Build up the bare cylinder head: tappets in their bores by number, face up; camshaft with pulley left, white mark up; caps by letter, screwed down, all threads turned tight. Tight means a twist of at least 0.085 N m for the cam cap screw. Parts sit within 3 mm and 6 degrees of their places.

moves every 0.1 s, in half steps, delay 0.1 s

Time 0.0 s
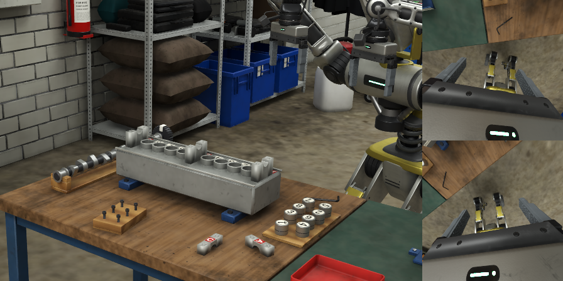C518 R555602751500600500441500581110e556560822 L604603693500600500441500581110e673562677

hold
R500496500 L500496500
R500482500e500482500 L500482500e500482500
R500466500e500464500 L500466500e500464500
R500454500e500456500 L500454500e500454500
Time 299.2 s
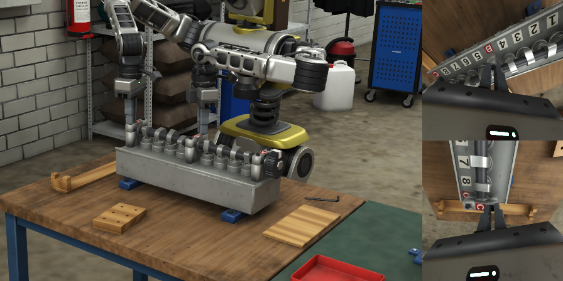C518 R445636712501600500461500408009e427556777 L495636695500600500521500402008e559586662

R497498500500586503510 L500498500500588500510
R497498500500544503506 L500498500500544500507
R501500502500512500500
L500500500
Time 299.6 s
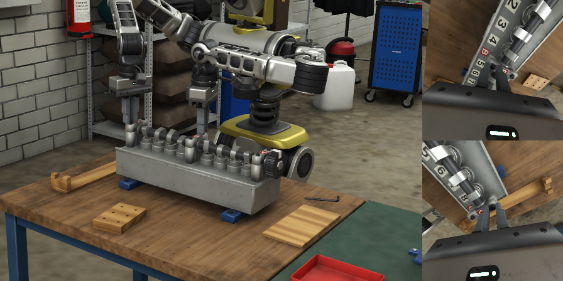C518 R445636712500600500421500438015e431552777 L495636695500600500470500405015e559587662

R500500500500474500500 L500500500500474500500
R500500500500430500500 L500500500500430500500e498490501
R500500500500398500500 L500500500500398500500
R500500500500388500500 L500500500500388500500
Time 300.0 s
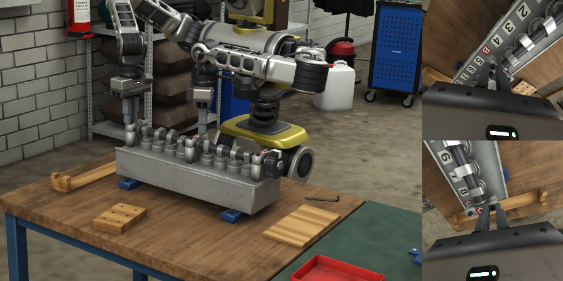C518 R445636712500600500446500416015e429553777 L495636695500600500503500400015e559586662

R500500500500388500500 L500500500500388500500
R500500500500388500500 L500500500500388500500e503490500
R500500500500388500500e488520502 L500500500500388500500
R500500500500388500500 L500500500500388500500
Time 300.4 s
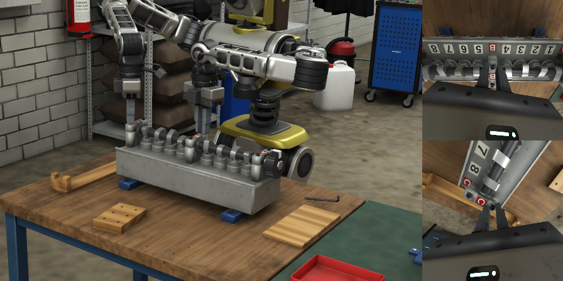C518 R445636712500600500536500407015e425560778 L495636695500600500583500444015e559584662

R500500500500388500500 L500500500500388500500
R500500500500388500500 L500500500500388500500
R500500500500388500500 L500500500500386500500e503492500
R500500500500388500500 L500500500500386500500
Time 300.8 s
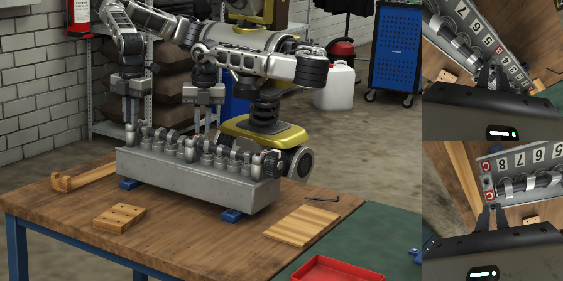C518 R445636712500600500593500464015e422565779 L495636695500600500597500524015e559583662

R500500500500388500500e494514500 L500500500500388500500
R500500500500388500500 L500500500500388500500
R500500500500388500500 L500500500500388500500e500484503
R500500500500386500500 L500500500500388500500
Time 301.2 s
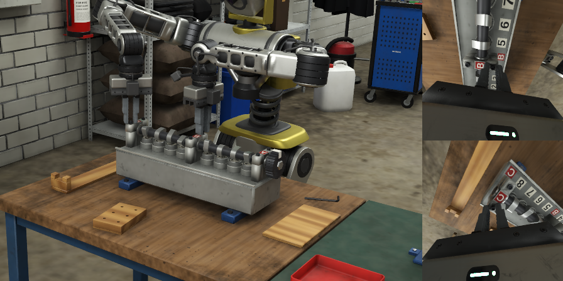C518 R445636712500600500589500545015e420568779 L495636695500600500548500588015e560581662

R500500500500386500500 L500500500500388500500
R500500500500388500500e496514498 L501500502500388500500
R500500500502388499500 L500500500500388500500
R500500500500388500500 L500500500500388500500
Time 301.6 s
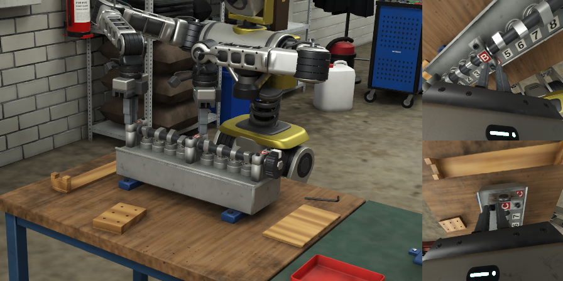C518 R445636712500600500536500593015e419571779 L495636695500600500477500597015e560580663

R500502500500388500500e497510500 L500500500500386500500e501488502
R500500500500388500500 L498500501500386500500
R502500499500388500500 L500500500500388500500
R500500500500388500500 L500500500500388500500e501490502
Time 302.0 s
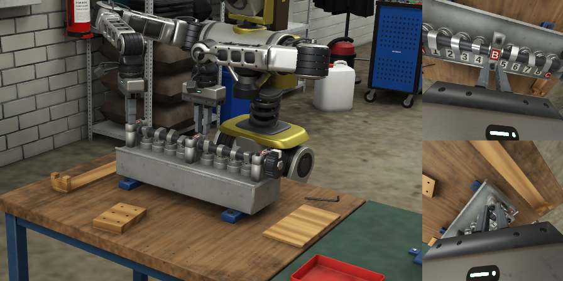C518 R445636712500600500455500589015e419574779 L495636695500600500412500548015e559578663

R500500500500388500500 L500500500500388500500
R501500502502388499500e499508498 L500500500500388500500
R500500500500386500500 L500500500500388500500
R500500500500386500500 L500498500498388501500e503484503
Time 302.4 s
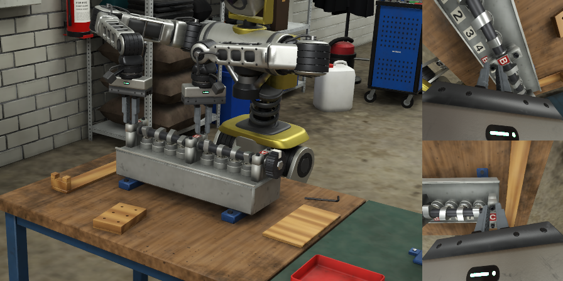C518 R445636712500600500404500527015e418576779 L495636695500600500406500467015e560576663

R500500500500412500500 L500500500498412501500
R500500500500458500500 L500500500500456500500
hold
hold
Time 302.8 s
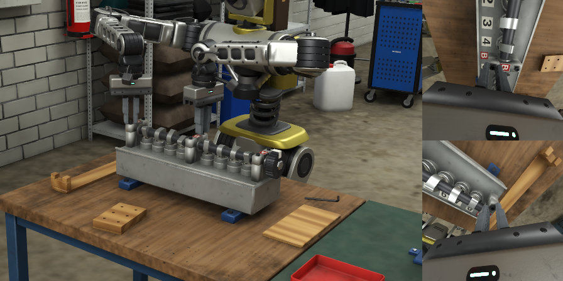C518 R445636712500600500403500477015e418578779 L495636695500600500434500425015e560574664

R500500500500500500500
hold
hold
R500500500500500500485 L500500500500500500485
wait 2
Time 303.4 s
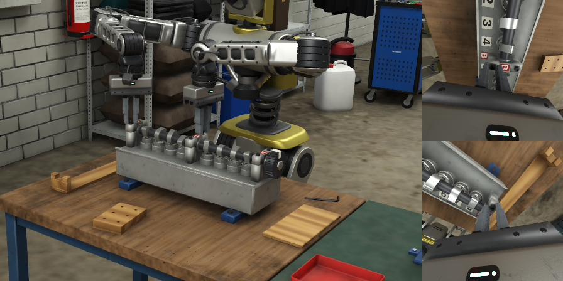C518 R445636712500600500403500476015e418578779 L495636695500600500433500426009e560574664

hold
R499500498500526500500 L500500500500526500500
R499500498500570500500 L500500500500570500500
R499500498500600500500e503486500 L500500500500600500500e503506497
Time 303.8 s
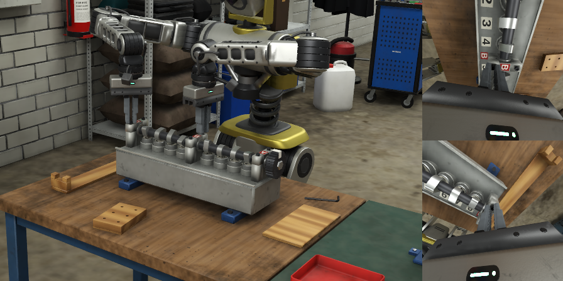C518 R445636712500600500401500483008e418578779 L495636695500600500428500431008e560574664

R499500498500612500500 L500500500500610500500
R499500498501614502500 L500500500500612500500
R499500498501614502500 L500500500500612500500
R499500498498614501500e504484502 L500500500500612500500e500510497
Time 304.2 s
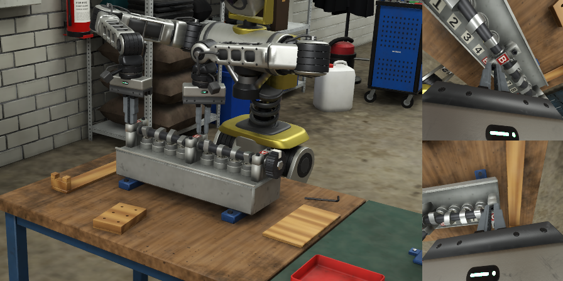C518 R445636712501600501425500566008e418575779 L495636695500600500401500512008e560578663

R499500498498612501500 L500500500500612500500
R499500498498612501500 L500500500500614500500
R499500498500614500500 L500500500500614500500e502506499
R499500498500614500500 L500500500500612500500
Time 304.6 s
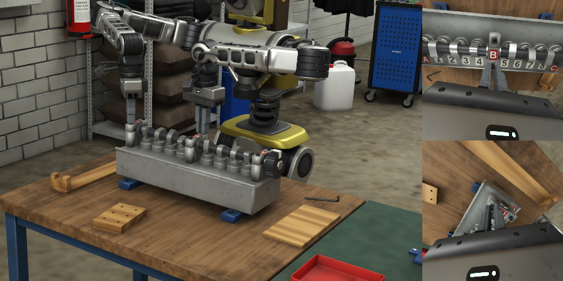C518 R445636712500600500488500599008e419573779 L495636695500600500434500575008e560579663

R499500498501614502500e507480499 L500500500500612500500
R499500498501612502500 L500500500500612500500
R499500498500612503500 L500500500500612500500e496504501
R499500498498612501500 L500500500499612498500
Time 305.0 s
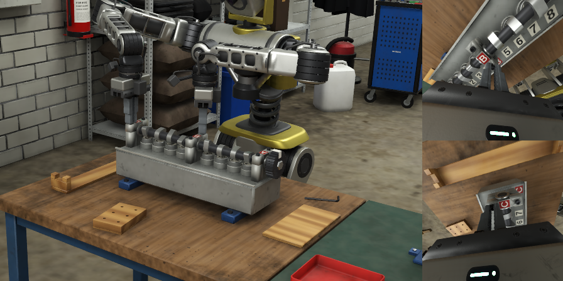C518 R445636712501600500566499575008e420570779 L495636695499600500512500599008e560581662

R499500498498612501500 L500500500499612498500
R499500498500612500500e509480498 L500500500500612500500
R499500498500614500500 L500500500500612500500
R499500498501614502500 L500498500500614500500e502504499
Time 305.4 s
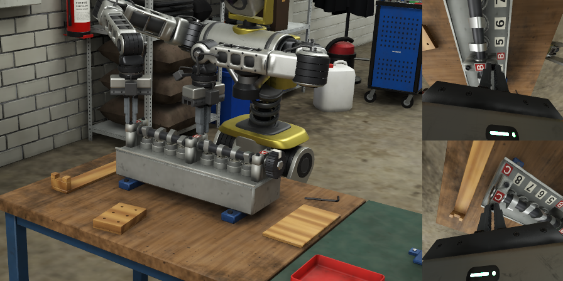C518 R445636712500600500600500502008e421566779 L495636695500600500581500558008e559583662

R499500498501612502500 L500498500500614500500
R497500500500612503500 L500498500500612500500
R497500500498612501500 L500498500500612500500e502504499
R497500500500612500500 L500498500500612500500
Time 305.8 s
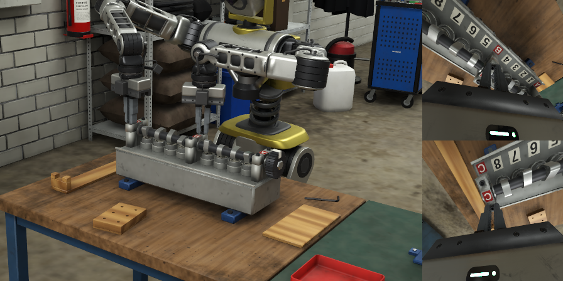C518 R445636712500600500568500427008e423563778 L495636695500600500598500479008e559585662

R499500498501612502500e517472496 L500498500500612500500
R499500498501612502500 L500498500500612500500
R497500500501612502500 L500498500500612500500
R497500500500614503500 L500498500500612500500e500500500
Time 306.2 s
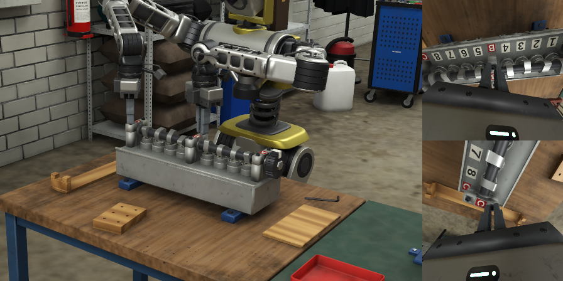C518 R445636712500600500492500400008e426558778 L495636695500600500550500413008e559586662

R497500500500614503500 L500498500500614500500
R497500500500588500510 L500498500500588500510
R497500500500542500507 L500498500500544500507
R500500500
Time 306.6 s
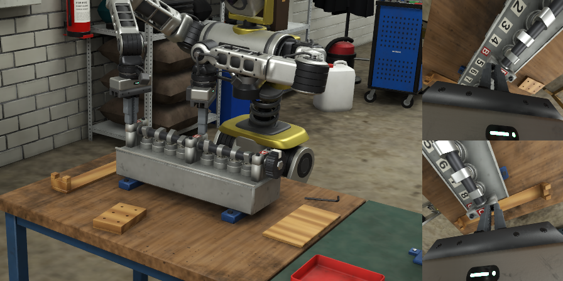C518 R445636712500600500425500434018e430553777 L495636695500600500475500403008e559587662

hold
R501500502500500500500
hold
R500500500500476500500 L500500500500474500500
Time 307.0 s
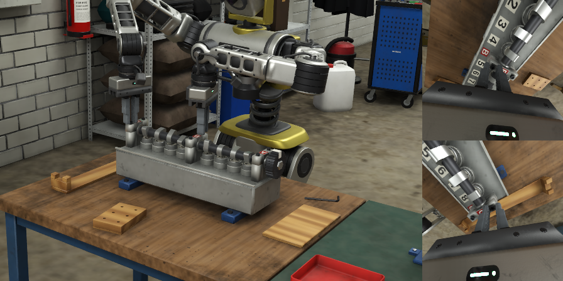C518 R445636712500600500422500438015e430553777 L495636695500600500470500405015e559587662

R500500500500430500500 L500500500500430500500
R500500500500398500500 L500500500500400500500e498492501
R500500500500390500500 L500502500500390500500
R500500500500388500500 L500502500500388500500
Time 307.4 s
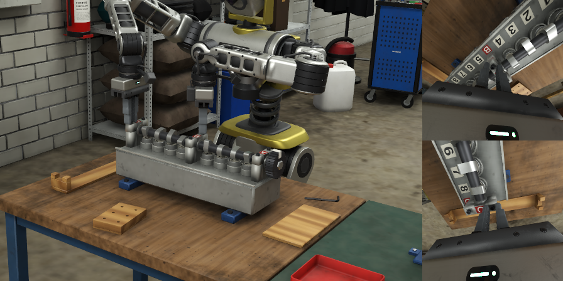C518 R445636712500600500455500411015e427556777 L495636695500600500513500401015e559586662

R500500500500388500500e487520503 L500500500500386500500e501490502
R500500500500388500500 L500500500500386500500
R500500500500388500500 L500498500500388500500
R500502500500388500500 L500500500500388500500
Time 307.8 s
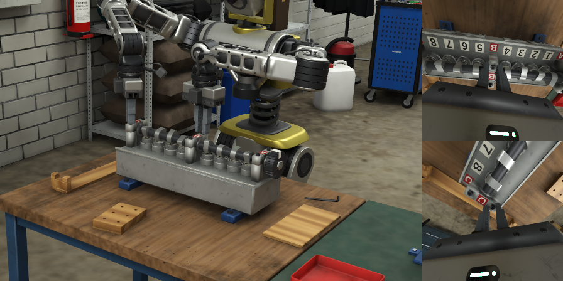C518 R445636712500600500536500407015e424560778 L495636695500600500583500444015e559585662

R500500500500388500500 L500500500500388500500e501488502
R500500500500388500500e491516505 L500500500500388500500
R500500500500388500500 L500500500500388500500
R500500500500386500500 L500500500500388500500
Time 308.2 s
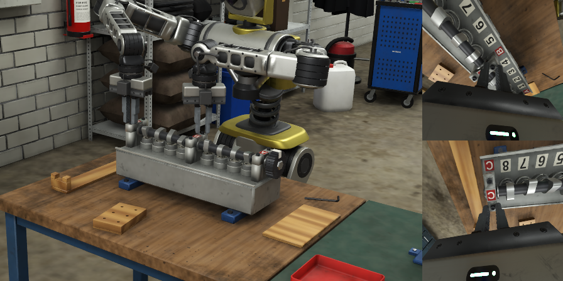C518 R445636712500600500597500474015e422566779 L495636695500600500594500533015e559583662

R500500500502386499500 L500500500500388500500
R500500500502388499500e496512501 L500500500500388500500e501490502
R500500500499388498500 L500500500500388500500
R502500499499388498500 L500500500500388500500
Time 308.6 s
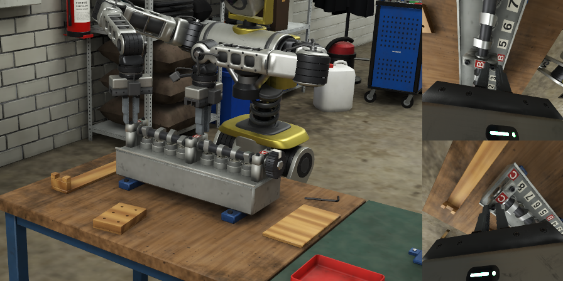C518 R445636712500600500584500554015e420569779 L495636695500600500539500592015e559581662

R500500500500388500500 L500500500500388500500e503490500
R500500500500388500500 L500500500501388502500
R500500500500388500500 L500500500500388500500
R500502500500388500500e497510500 L500500500500386500500e500488503
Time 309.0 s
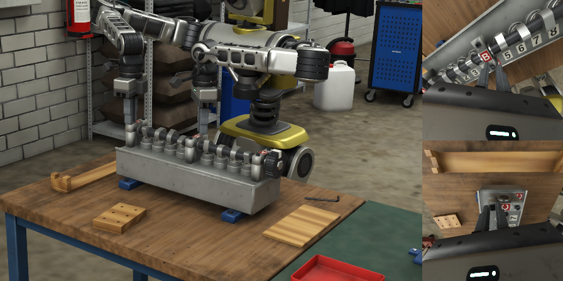C518 R445636712500600500526500596015e419572779 L495636695500600500468500595015e560580663

R500500500500388500500 L500500500500386500500
R500500500500388500500 L500498500500388500500
R500500500500388500500 L500500500500388500500
R500500500500388500500e499508498 L500500500501388502500e504486502
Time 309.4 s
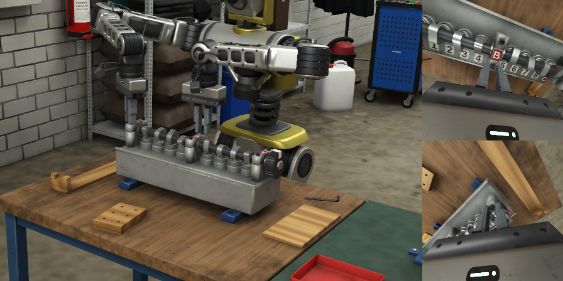C518 R445636712500600500446500584015e418575779 L495636695500600500408500539015e560578663

R500500500500386500500 L500500500501388502500
R500500500500386500500 L500500500500388500500
R500500500500388500500 L500500500500388500500
R500500500500414500500 L500500500500412500500
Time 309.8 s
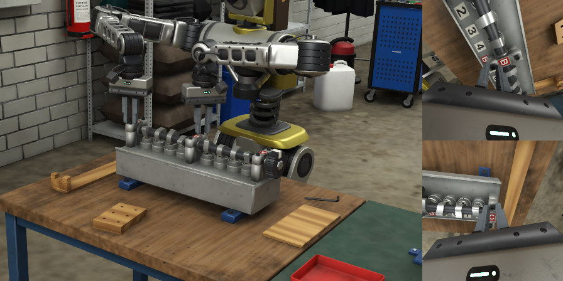C518 R445636712500600500400500506015e418578779 L495636695500600500414500449015e560575663

R500500500500458500500 L500500500500458500500
L500500500500490500500
hold
R500500500500500500500 L500500500500500500500
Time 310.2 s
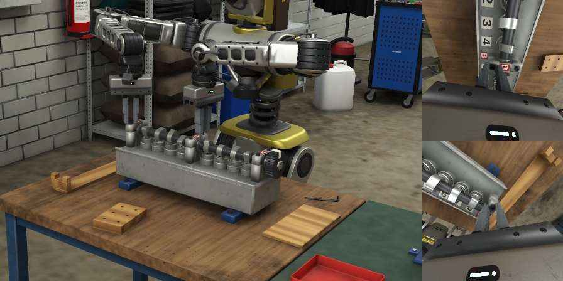C518 R445636712500600500403500477015e417579779 L495636695500600500433500426015e560575664

hold
hold
R500500500500500500485 L500500500500500500485
hold
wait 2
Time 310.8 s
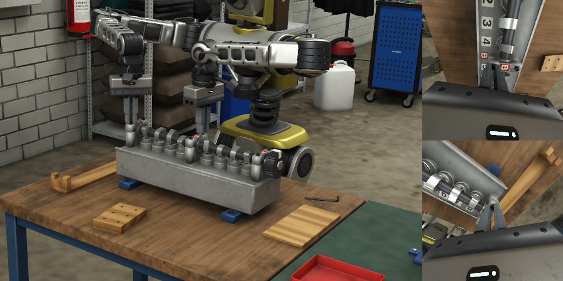C518 R445636712500600500403500477009e417579779 L495636695500600500433500426008e560575664

R499500498500524500500e502490499 L500500500500526500500e500492503
R499500498500568500500 L500500500500568500500
R499500498500600500500 L500500500500600500500
R499500498500610500500 L500500500500610500500
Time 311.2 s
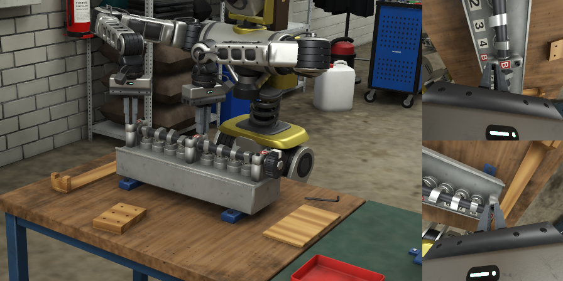C518 R445636712500600500400500509009e418577779 L495636695500600500412500452008e560574664

R499500498500612500500 L500500500500610500500
R499500498501612502500e504484499 L500500500500610500500e499508498
R499500498501612502500 L500500500500610500500
R499500498498612501500 L500500500500610500500
